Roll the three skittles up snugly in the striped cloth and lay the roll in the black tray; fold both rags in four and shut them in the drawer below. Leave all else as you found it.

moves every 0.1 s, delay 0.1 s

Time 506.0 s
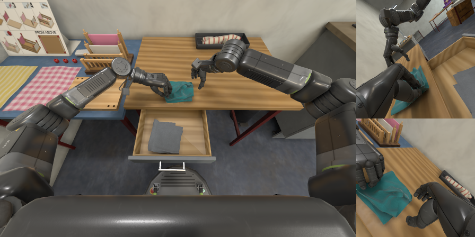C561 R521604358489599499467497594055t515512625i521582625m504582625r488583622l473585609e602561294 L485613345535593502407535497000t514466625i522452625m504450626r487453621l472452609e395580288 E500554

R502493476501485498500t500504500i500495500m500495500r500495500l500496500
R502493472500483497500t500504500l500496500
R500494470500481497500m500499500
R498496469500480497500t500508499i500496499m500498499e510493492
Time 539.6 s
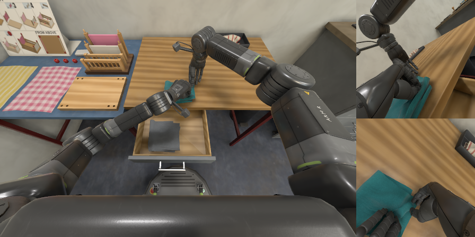C561 R517616367496588453500547588012t515533624i521561626m504561625r488561622l473563609e571561308 L511617349529587541450550429000t514457624i521449626m504452625r487453622l473451609e414605281 E500554

L501499497
hold
L500500499
Ri501506501 L500500499
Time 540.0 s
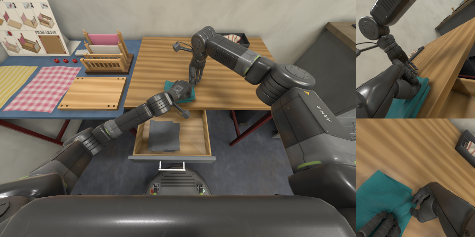C561 R517616367496588453500547588012t515533624i521561626m504561625r488561622l473563609e571561308 L511617348529587541450550429000t514457624i521449626m504452625r487453622l473451609e414606281 E500554

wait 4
Ri500506502 L500499498
L500499497
L500499495
L501499494
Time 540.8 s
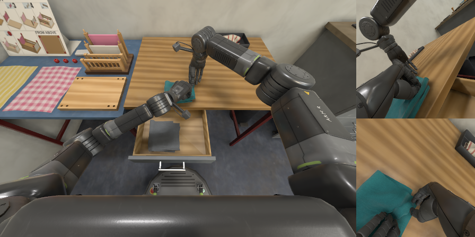C561 R517616367496588453500547588012t515533624i521560625m504561625r488561622l473563609e571561308 L511617348529587541450550429000t514457623i521449626m504452625r487453622l473451609e414606281 E500554

L501500493
L501500493
L501500493
L501499493
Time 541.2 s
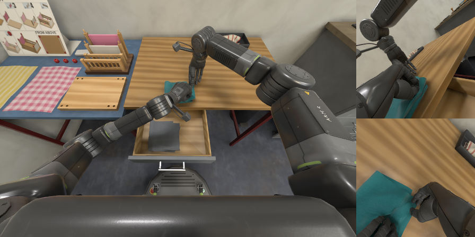C561 R517616367496588453500547588012t515533624i521560626m504561625r488561622l473563609e571561308 L511617346529587541450550429000t514457623i521449626m504452625r487453622l473451609e414607280 E500554

L501499493
L501499494
L500499495
hold
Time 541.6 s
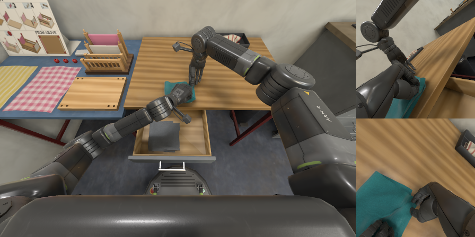C561 R517616367496588453500547588012t515533624i521560626m504561625r488561622l473563609e571561308 L511617343529587541450550429000t514457623i521449626m504452625r487453622l473451609e414608279 E500554

L500500498
hold
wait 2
L500495499
L500491500
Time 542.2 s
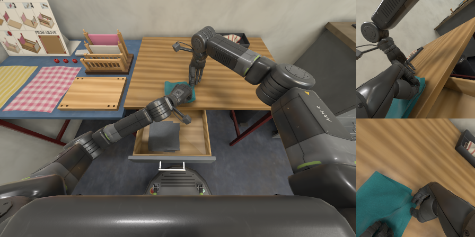C561 R517616367496588453500547588012t515533624i521560625m504561625r488561622l473563609e571561308 L511617343529587541450550429000t514456623i521449626m504452625r487453622l473451609e414608278 E500554

Ri501507501 L499484502e498492509
L499482503e498490511
L499483502
L499488501
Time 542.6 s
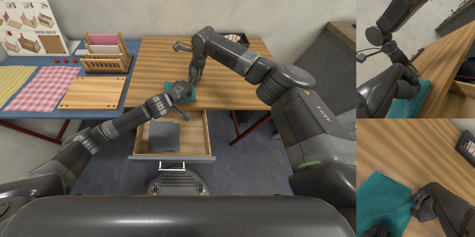C561 R517616367496588453500547588012t515533624i521560625m504561625r488561622l473563609e571561308 L511612344529587541450550429000t515457623i521449626m504452625r487453622l473451609e413605281 E500554

hold
hold
Lt502489496i499508497m500502499r500496500l500496500
Ri500506502
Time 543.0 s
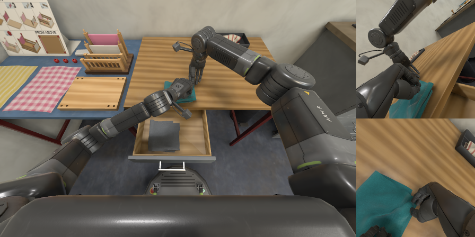C561 R517616367496588453500547588012t515533624i521561625m504561625r488561622l473563609e571561308 L511610344529587541450550429000t515457624i521449626m504452625r487453622l473451609e413604282 E500554

Lt501493497i499506497m500501499
Lt501499500i500503499m500499500
Lt501499499
L499498499500501500500t500501499i500500499m500498500r500497500l499498501
L496496500500504501500t500510500i500491501m500493500r500493500l499491501
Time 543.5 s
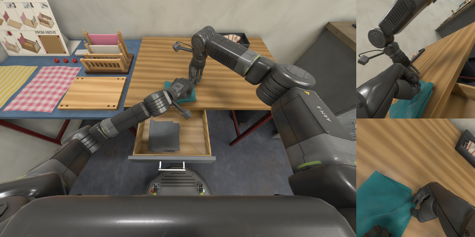C561 R517616367496588453500547588012t515533624i521560625m504561625r488561622l473563609e571561308 L511610344529587541450550429000t515458624i521448626m504450625r487449622l473447609e413604282 E500554

L490492500499509501500t500520501i501482501m499482502r500482500l499483501
L485490501499513502500t500521501i500480500m500481500r500478500l500481500
L481489501499516503500i500485499r500484500
L480491501499518503500t500506500i499493499m501491499l501492499
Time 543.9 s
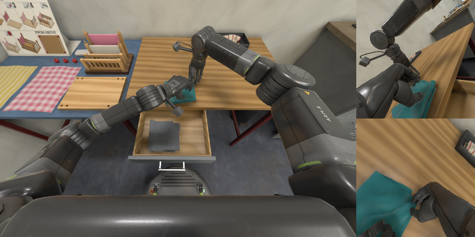C561 R517616367496588453500547588012t515533624i521560625m504561625r488561622l473563609e571561308 L507607344532588536441548435031t515478624i522430626m503433625r487429622l472428610e407599284 E500554

L480493501498519503500
L480496501498519503500
Ri501506502 L480498500498519503500
L480500501498519503500
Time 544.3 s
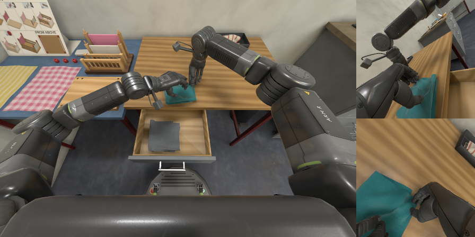C561 R517616367496588453500547588012t515533624i521560625m504561625r488561622l473563609e571561308 L500605344535590526424544452040t515481624i521426625m504426625r487425622l472423609e395584286 E500554

L481499501498518503500
L482499501498518503500
L483500500498519503500
L483501500498520503500
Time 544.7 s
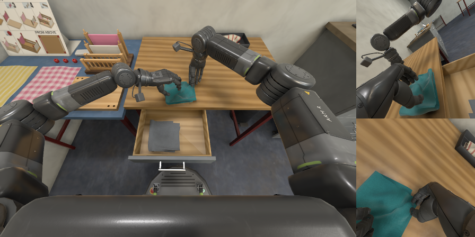C561 R517616367496588453500547588012t515533624i521560626m504561625r488561622l473563609e571561308 L492606345536592516413540470040t515481624i521426625m504426625r487425622l472423609e390573287 E500554

L485500499498519502500
L487500499499517502500e506501505
L490501499499513502500
Ri500507501 L493501499499509502500
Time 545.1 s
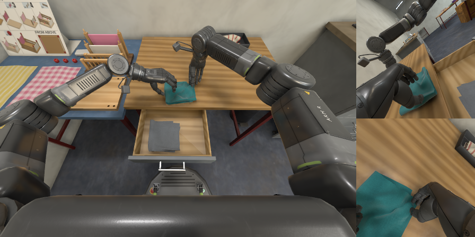C561 R517616367496588453500547588012t515533624i521560626m504561625r488561622l473563609e571561308 L486606345536593505407537491040t515481624i521426625m504426625r487425622l472423609e391574288 E500554

L497500499499505501500
L499499499500503500500
hold
hold
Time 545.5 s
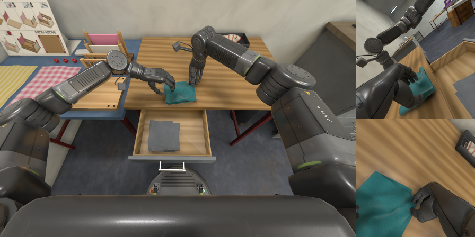C561 R517616367496588453500547588012t515533624i521560625m504561625r488561622l473563609e571561308 L485606344536593502407536497040t515481624i521426625m504426625r487425622l472423609e393574289 E500554

hold
L500501498t501497500i500501500r500502500l500503500
L501503496t501492499i500504500m500501500
L501505494t500497500i500501500m499500500l500502500
L501506493t500494499i500503499m500502500
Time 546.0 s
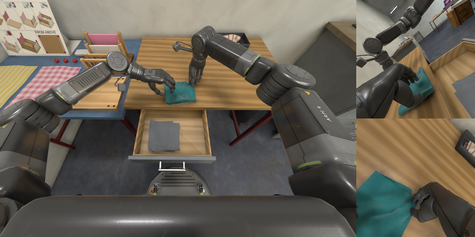C561 R517616367496588453500547588012t515533624i521560625m504561625r488561622l473563609e571561308 L485607344536593502407536497034t515476624i521428625m504426625r487427622l472426609e392574289 E500554

L501508492t500502500i500499500
Ri501507502 L501510493
L502510494i500499500
L502510496
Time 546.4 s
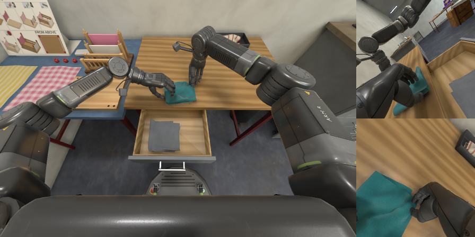C561 R517616367496588453500547588012t515533624i521560625m504561625r488561622l473563609e571561308 L485611341536593502407536497034t515477624i521428625m504428625r487427622l472426609e391576287 E500554

L502510497
Ri501506502 L501509498
L501507498
hold
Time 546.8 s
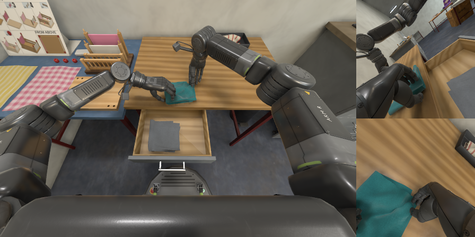C561 R517616367496588453500547588012t515533624i521560626m504561625r488561622l473563609e571561308 L485615340536593502407536497035t515478624i521428625m504428625r487427622l472426609e392578287 E500554

L501501499
hold
Ri500507501
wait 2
Lt500496500i500504500m500504500r500506500l500505500
hold
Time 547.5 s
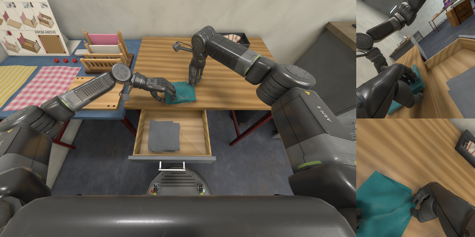C561 R517616367496588453500547588012t515533624i521560625m504561625r488561622l473563609e571561308 L485616340536593502407536497035t515478624i521428625m504428625r487427622l472426609e392579286 E500554

L501500499m500504500r500506500l500505500
Lt500497500i500504500m500504500r500506500l500505500
Lt500497500m500504500r500506500l500505500
Li500504500m500504500r500506499l500505500
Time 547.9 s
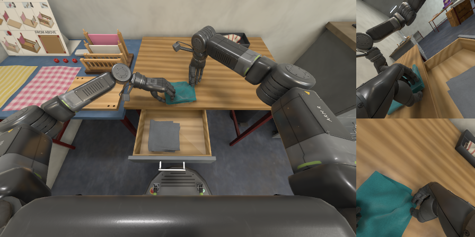C561 R517616367496588453500547588012t515533624i521560625m504561625r488561622l473563609e571561308 L485616340536593502407536497026t515474624i521433625m504433625r487435622l472432609e392579286 E500554

Lt500497500i500504500m500505500r500506499l500505500
Lt500497500r500506500l500505500
Lt499497500i500504500m500505500l500505500
Lt499496500i500504500m500505500r500505500l500505500
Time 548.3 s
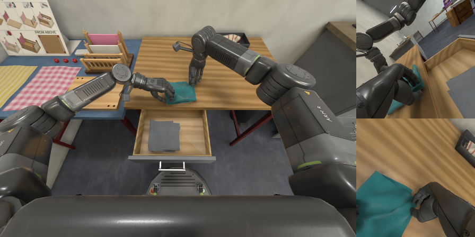C561 R517616367496588453500547588012t515533624i521560625m504561625r488561622l473563609e571561308 L485616340536593502407536497017t516470624i521438625m504439625r487443621l472438609e392579286 E500554

Lt500496500i500504500m500505500r500506500l500505500
Lt500496500i500504500m500505500r500506500l501505500
Ri501507502 Lt500496500i500504500m500505500r500506500l501506500
Lt500496500i500504500m500505500l500506500
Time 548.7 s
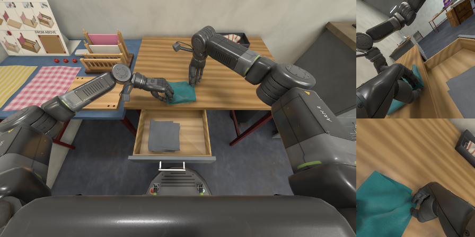C561 R517616367496588453500547588012t515533624i521560625m504561625r488561622l473563609e571561308 L485616340536593502407536497007t515466624i521442625m504445625r487449622l472445609e392579286 E500554

Lt500496500i500505500m500505500
Lt500494500i500505500m500506500
Li500506499m500506499
Lt500497499i500507498
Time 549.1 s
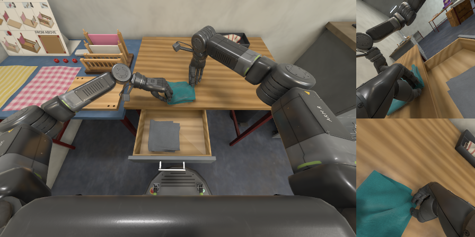C561 R517616367496588453500547588012t515533624i521560625m504561625r488561622l473563609e571561308 L485616340536593502407536497003t515465625i521446626m504448627r487453622l472451609e392579286 E500554

Lt501491498i500505499
Lt502484496i499507498m501506497
Lt502477493i499510496m501508496
Lt503475491i499512495
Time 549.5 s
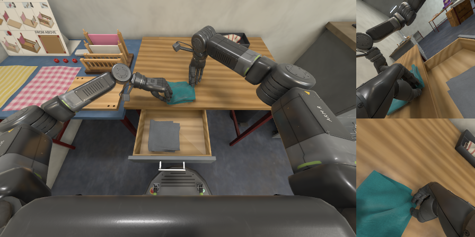C561 R517616367496588453500547588012t515533624i521560625m504561625r488561622l473563609e571561308 L485616340536593502407536497002t514466626i521447626m504449627r487453622l472451609e392579286 E500554

Lm500509495
hold
L500500499
hold
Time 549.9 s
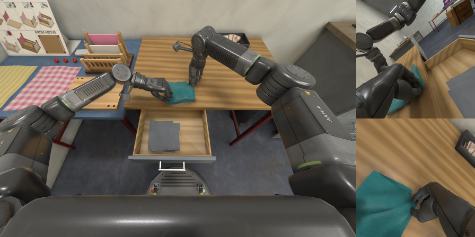C561 R517616367496588453500547588012t515533624i521560625m504561625r488561622l473563609e571561308 L485616340536593502407536497001t515464626i523447626m503449627r487453622l472451609e392579286 E500554

L501501499
Ri500507501
hold
hold
Ri500506502 L501501499
hold
hold
hold
Ri501506502
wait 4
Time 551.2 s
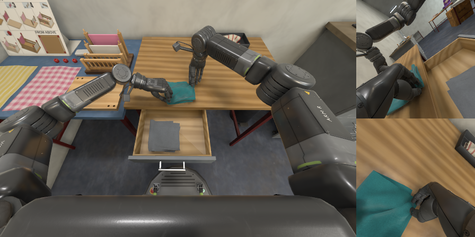C561 R517616367496588453500547588012t515533624i521560626m504561625r488561622l473563609e571561308 L485616340536593502407536497001t515464626i523447626m502449627r487453622l472451609e392579286 E500554

Ri501507501
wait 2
R500496498 L501499499m502509496
R500491498 L501498499
R500489498i500506501 L501497499
R500489499i500502500 L500497499
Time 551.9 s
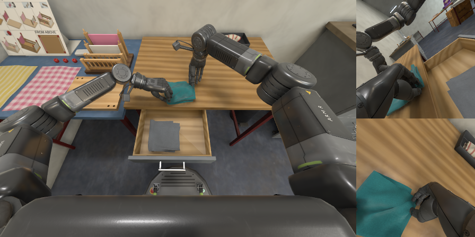C561 R517614367496588453500547588015t515533624i522565627m504561625r488561622l473563609e571561308 L486616340536593502407536497001t515464626i523447626m503449627r487453622l472451609e392579286 E500554

Ri499496499 L500497499
Ri499494499
hold
hold
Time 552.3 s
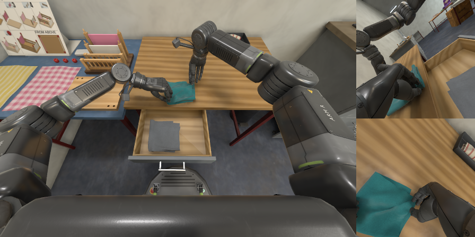C561 R517612367496588453500547588013t515533624i521562626m504561625r488561622l473563609e572560308 L485615340536593502407536497001t515464626i523447626m503449627r487453622l472451609e392579286 E500554

hold
R500496496503499500500t500493501i500506500m500506501r500506500l500506500
R499493492506499500500t500488501i500512500m500512501r500512500l500512500
R499490487510498500500t500489500r500509500l500510500
R499489484513498501500m500506500r500506500l500506500
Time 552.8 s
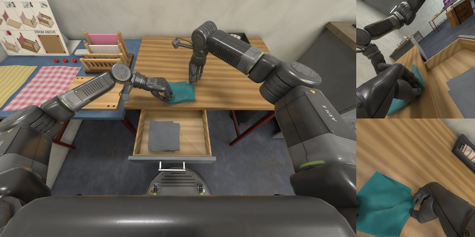C561 R516611365497590456500544590024t515528625i521566626m504566626r488567622l473569609e574559308 L485615340536593502407536497001t515464626i523447626m503449627r487453622l472451609e392579286 E500554

R498488481515498501500e528496491
R497489479516498501500
R497491479517498501500
R497496478517497501500
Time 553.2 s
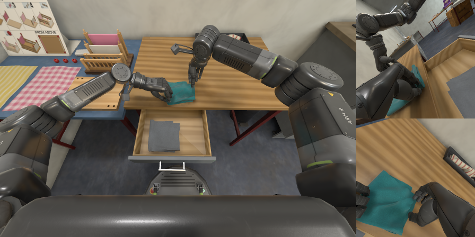C561 R515608360497597474497526597036t514521624i521573626m504572626r488573622l473575609e584558305 L485615340536593502407536497001t515464626i523447626m503449627r487453622l472451609e392579286 E500554

R497498478517497501500
R496499478517497501500
R496500477517498501500
R496501477516498502500
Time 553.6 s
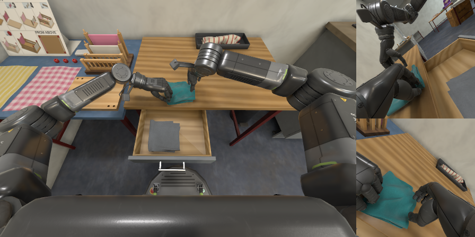C561 R514607353497600497493503600036t514521624i521573626m504572626r488573622l473575609e592560301 L485615340536593502407536497001t515464626i523447626m503449627r487453622l472451609e392579286 E500554

R497502477517498502500
R496504477516497502500e509511492
R497505479515498501500e506511494
R497506482513498501500
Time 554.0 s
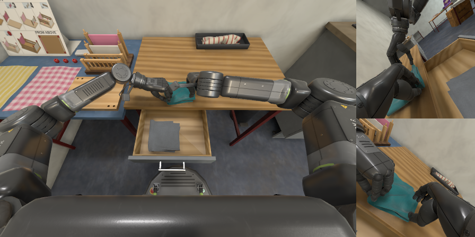C561 R512608345494598519491480598036t514521624i521573626m504572626r488573622l473575609e596565297 L485615340536593502407536497001t515464626i523447626m503449627r487453622l472451609e392579286 E500554

R498505486510499501500
R498503490506499501500
R499501495503499500500
R500500498
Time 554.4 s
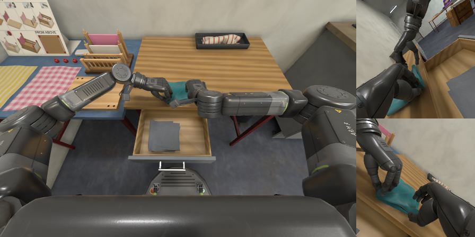C561 R511609340492594533489467594036t514521624i521573626m504572626r488573622l473575609e597569296 L485615340536593502407536497001t515464626i523447626m503449627r487453622l472451609e392579286 E500554

hold
hold
R500500500
R500502500
R500505500
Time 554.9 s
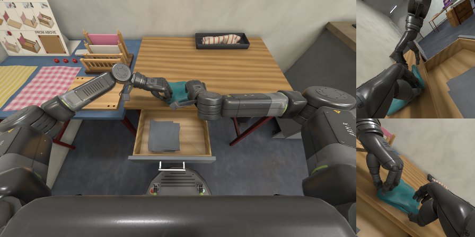C561 R511610340493594533488466593036t514521624i521573626m504572626r488573622l473575609e597569296 L485615340536593502407536497001t515464626i523447626m503449627r487453622l472451609e392579286 E500554

R500507500
R500508500
R499509501
R499509501
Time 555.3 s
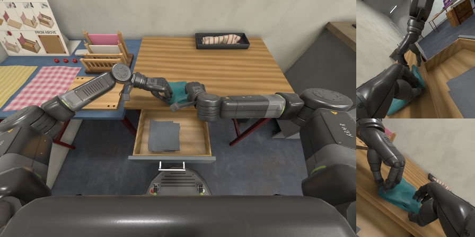C561 R511613341493594533488466593036t514521624i521573626m504572626r488573622l473575609e597571295 L485615340536593502407536497001t515464626i523447626m503449627r487453622l472451609e392579286 E500554

R499507500
R500504500
R500502500
hold
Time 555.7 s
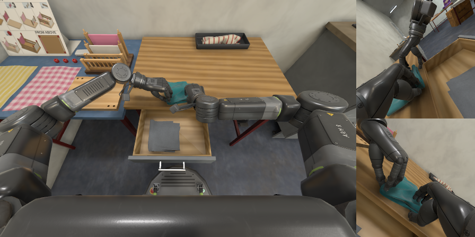C561 R510616341493594533488466593036t514521624i521573626m504572626r488573622l473575609e596573295 L485615340536593502407536497001t515464626i523447626m503449627r487453622l472451609e392579286 E500554

R500500499
Rt501500500
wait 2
Rt501504501i500494500m500494500r500495500l500496500
R500500500
R500500501t500504500i500494500m500494500r500495500l500495500
Rt500506500i500494500m500494500r500495500l500495500
